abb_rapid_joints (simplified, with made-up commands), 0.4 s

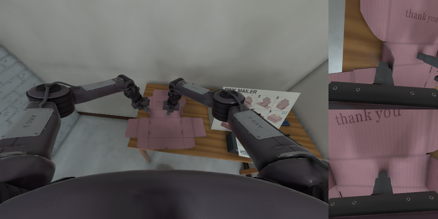R joints 70 2 -101 38 -62 4 126, 576 -30 15, 0 16 -99, 1 -99 -16, 0. L joints 78 27 -107 63 -53 15 130, 571 124 57, 1 -33 -94, 1 -94 33, 0. Torso joints 811. Base. Head 0 55. Camera 125 2 712, 57 0 -82, 0 -100 0
T_ROB_R: MoveAbsJ [70.4,2.2,-101.2,37.7,-61.8,4.3,126.1], v10, fine, tool0;
T_ROB_R: g_MoveTo 0.0;
T_ROB_L: MoveAbsJ [77.7,27.0,-106.8,63.1,-52.7,15.0,130.0], v10, fine, tool0;
T_ROB_L: g_MoveTo 0.0;
Set_torso [811.4];
Set_base [0.0,0.0,0.0];
Set_head [0.1,55.0];

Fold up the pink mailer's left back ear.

T_ROB_R: MoveAbsJ [69.6,1.4,-101.8,36.1,-61.0,4.7,125.6], v20, fine, tool0;
T_ROB_R: g_MoveTo 0.4;
T_ROB_L: MoveAbsJ [76.4,11.0,-110.1,51.5,-58.2,8.6,134.9], v200, fine, tool0;
T_ROB_L: g_MoveTo 0.4;
Set_base [0.0,0.2,0.0];
Set_head [0.0,55.0];
